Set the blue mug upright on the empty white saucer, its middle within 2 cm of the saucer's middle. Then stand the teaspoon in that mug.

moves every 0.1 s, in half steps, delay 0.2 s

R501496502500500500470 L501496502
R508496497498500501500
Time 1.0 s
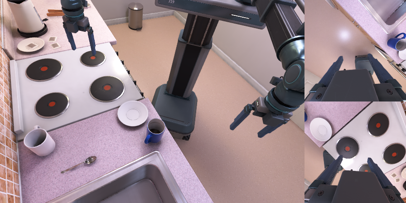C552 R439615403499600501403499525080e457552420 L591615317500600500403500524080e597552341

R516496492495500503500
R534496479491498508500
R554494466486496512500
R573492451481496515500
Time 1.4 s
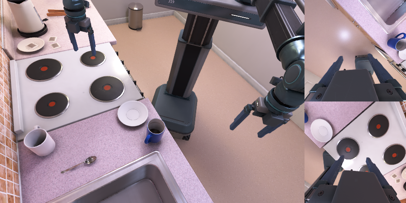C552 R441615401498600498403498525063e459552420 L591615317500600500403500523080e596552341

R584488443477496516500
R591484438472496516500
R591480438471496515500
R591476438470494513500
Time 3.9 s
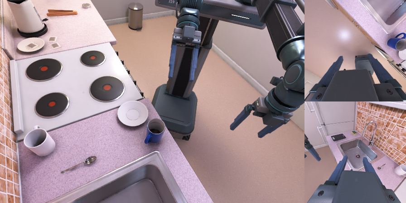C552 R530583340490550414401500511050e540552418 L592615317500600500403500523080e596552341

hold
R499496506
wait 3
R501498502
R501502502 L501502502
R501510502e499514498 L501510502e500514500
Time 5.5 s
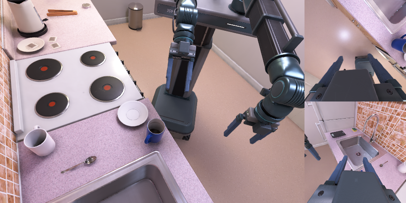C552 R530598340490551414401500511050e539564418 L592628317500600500403500524080e596564341

R499544503e500544500 L499554503e500544500
R501548502e501544497 L501556502e500544500
R501550502e499544496 L501556502e500544500
R501548502e499544498 L501556502e500544500
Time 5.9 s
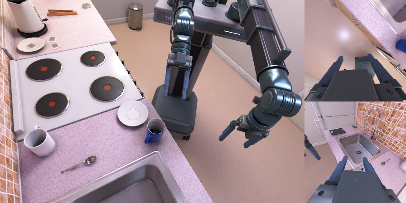C552 R530607340490551414401500511050e539574418 L592638317500600500403500523080e596574341

R499546503e499544498 L499556503e500544500
R499546503e499544498 L499556503e500544500
R499546503e499544498 L499554503e500544500
R501546502e499544498 L501554502e500544500
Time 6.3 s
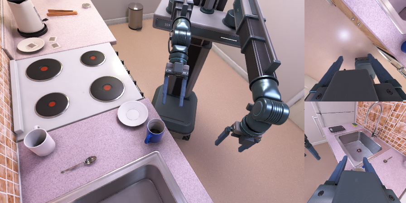C552 R530618340490551415401500511050e539584418 L592648317500600500403500523080e596584341

R501548502e501544497 L501556502e500544500
R501548502e499544498 L501554502e500544500
R499548503e499544498 L501554502e500544500
R499546503e500544500 L499554503e500544500
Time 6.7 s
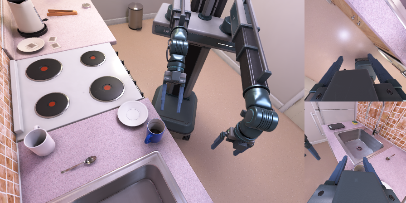C552 R530628340490551415401500511050e539594418 L592658317500600500403500524080e596594341

R499546503e499544498 L499554503e500544500
R501546502e500544500 L499554503e500544500
R501548502e501544497 L501554502e500544500
R501544502e500544500 L501550502e499544498
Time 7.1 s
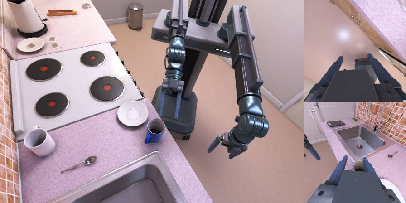C552 R530637340490551414401500511050e539604418 L592668317500600500403500523080e596604341

R499538503e499544503 L501544502e499544498
R499528503e499538503 L500534500e499538498
R499518503e500522500 L498520501e499522498
hold
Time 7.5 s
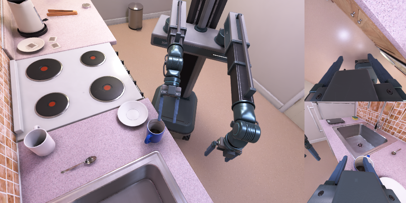C552 R530647340490550414401500511050e539614419 L592678317500600500403500523080e597614341

hold
R501496502
L501496502
hold
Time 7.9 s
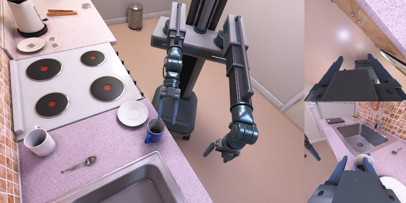C552 R530648340490550414401500511050e539617419 L591680317500600500403500523080e596617341

hold
R500502500502500499500
R501510497506500498500
R499522491513500498500
R497534485521500498500
R496538483522500497500
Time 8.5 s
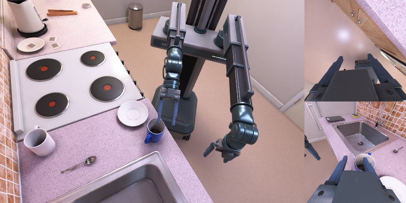C552 R530650339491553415401500511050e539617418 L592680317500600500403500523080e596617341

R497532485521500498500
R499524491516500499500
R499514496509500499500
R500506500504500499500
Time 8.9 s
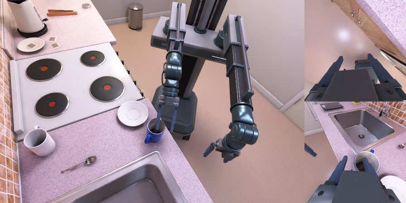C552 R529658336491565424401500512050e538617409 L592680317500600500403500523080e596617341

hold
hold
R499496503500500500460
R499496503500500500460
R501496502500500500460
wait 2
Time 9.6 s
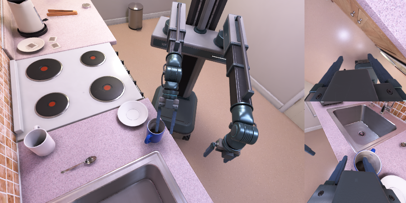C552 R529660335492567427401500512050e538617406 L592680317500600500403500523080e596617341

R498496501500500500460
R498496501500500500471
hold
hold
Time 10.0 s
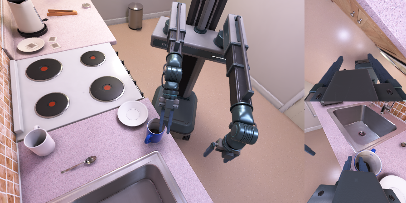C552 R529660335492567427401500512015e538617406 L592680317500600500403500523080e596617341

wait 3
R501494502 L501496502
R501484502e500488500 L501484502e500488500
R502468503e498470501 L499468503e500470500
R499454503e498460501 L499454503e500460500
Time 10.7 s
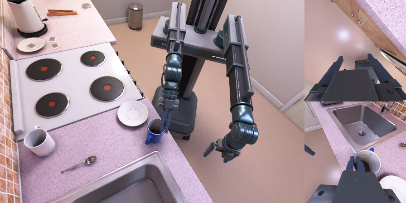C552 R529659335491567427401500511009e538617406 L592680317500600500403500524080e596617341

R499452503e498458501 L499454503e500458500
R499462503e500468500 L501464502e499468498
hold
hold
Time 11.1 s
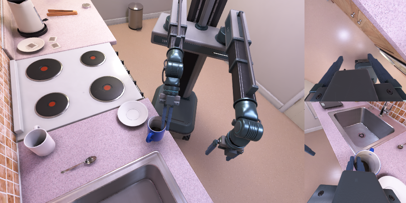C552 R529652335492568427401501512009e537610406 L592673317500600500403500523080e596610341

R501496502
hold
hold
R492494510
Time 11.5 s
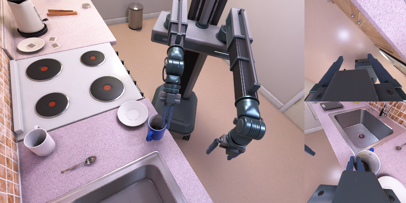C552 R529650335492567427401500512009e538608406 L592671317500600500403500523080e596608341

R482496520
R467496537501504502500
R453494551499506503500
R436494565498508501500
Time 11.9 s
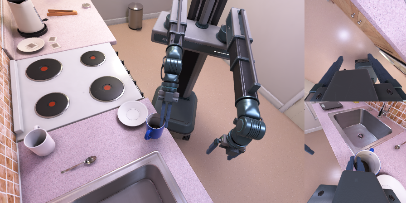C552 R527650338492567427401500512009e536608407 L592671317500600500403500523080e597608341

R427496571500508500500
R429496570500508500500
R439496563501508502500
R450496551501508502500
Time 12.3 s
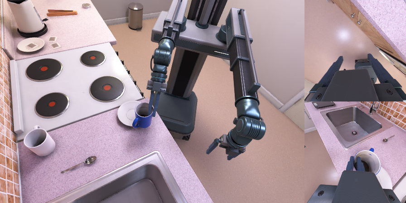C552 R513650351487567427401500517009e528608419 L592671317500600500403500523080e597608341

R460496541
R473496528500504500500
R485496517
R494496509
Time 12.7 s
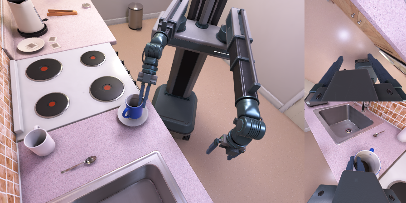C552 R503650361484567428402500522009e522608429 L592671317500600500403500523080e597608341

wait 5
R501494502
hold
hold
R501496502
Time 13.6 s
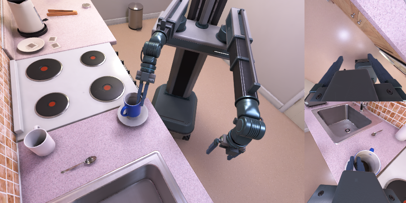C552 R501650362484567428403500523009e520608431 L592671317500600500403500524080e596608341

R501506502e502510499 L501506502e500510500
R501520502e502526499 L501522502e500526500
R501532502e501538502 L501534502e500538500
R501532502e501536502 L499532503e500536500
R501520504e500524500 L499520503e500524500
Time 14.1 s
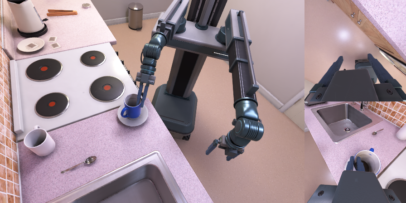C552 R501654362484567428403500523009e520610430 L592674317500600500403500523080e597610341

R501504504
hold
L500496500
hold
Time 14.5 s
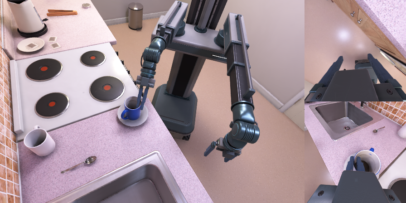C552 R501658362483567428403500522009e521615431 L592678317500600500403500523080e596615341

hold
R501496502500500500500
hold
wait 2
R499496503499500498540
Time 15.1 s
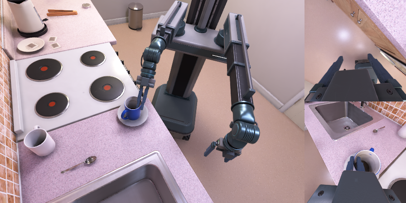C552 R502658362483568428403499522009e521615430 L592678317500600500403500523080e596615341

hold
hold
R501498502500500500500
hold
hold
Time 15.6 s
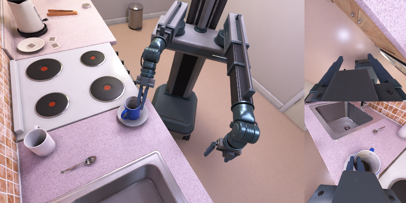C552 R501658362483567428403500522009e520615431 L592678317500600500403500523080e596615341

hold
hold
R499494503498500501500
R499488503494500502500
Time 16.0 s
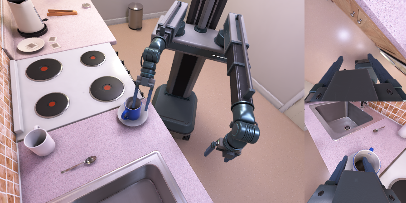C552 R501658362483568428403500522049e521615431 L592678317500600500403500524080e596615341

R501478504488500501500
R503464508481500504500
R502454506477498509500
R497452495478494515500
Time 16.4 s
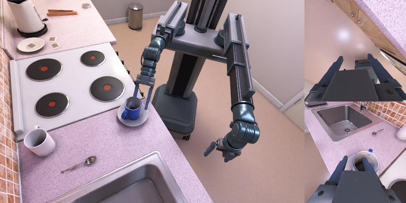C552 R501655363483563424403500522049e521615432 L592678317500600500403500523080e596615341

R491460480485488520500
R486478461494482526500
R482492449503478529482
R480498446507478532500
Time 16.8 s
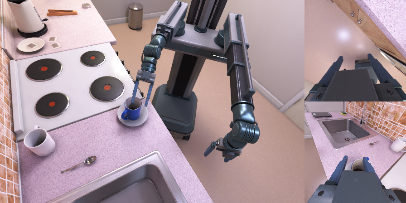C552 R500647360481550416402491516049e522615437 L592678317500600500403500523080e596615341

R481500447507478532500
R481502450507478529500
R479504451509478528500
R477506452510478529500
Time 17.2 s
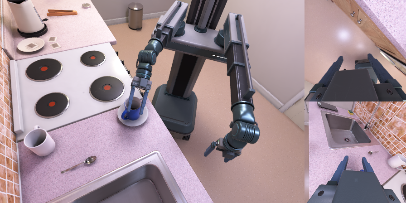C552 R496647348484551415405468499037e516615426 L592678317500600500403500523080e596615341

R476508454510476529500
R474510455512476528500
R471512457512478528500
R470514460514478527500
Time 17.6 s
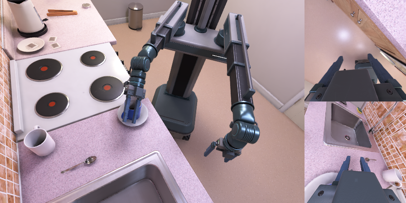C552 R491650338488554417415450480031e510615414 L592678317500600500403500524080e596615341

R471516461515478526500
R470518463515476526500
R469518465515476526500
R466518468515478526500
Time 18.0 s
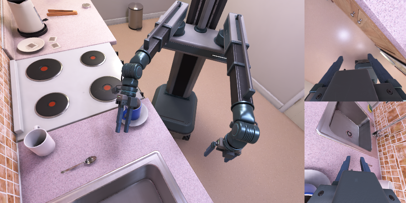C552 R485654328490561421432438461031e502615402 L592678317500600500403500523080e596615341

R465518470515478526500
R465518470515476526500
R465516473517476525500
R464516476517478525500
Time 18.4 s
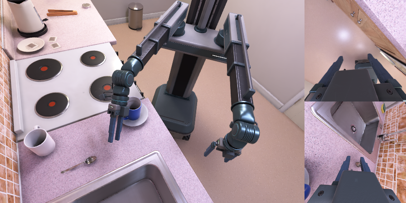C552 R477658321491568427453433443031e495615391 L592678317500600500403500523080e596615341

R463516477515478526500
R464514479515476526500
R464512479515476526500
R464512479517478525500
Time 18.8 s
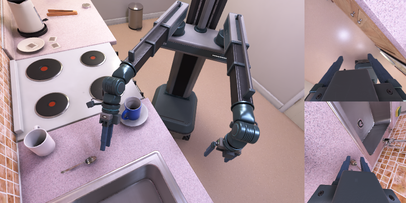C552 R469662315489574434477434429031e488615380 L592678317500600500403500523080e596615341

R463512481517478525500
R462510483515476526500
R462508483515476526500
R462506483517478525500
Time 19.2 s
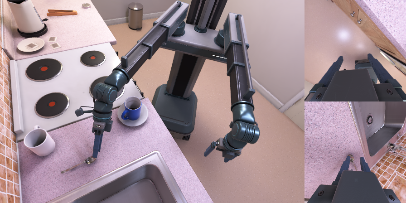C552 R461666311486580442502441419031e482615371 L592678317500600500403500523080e596615341

R462506483517478525500
R462504483517476525500
R460504481517476525500
R462502480519478524500
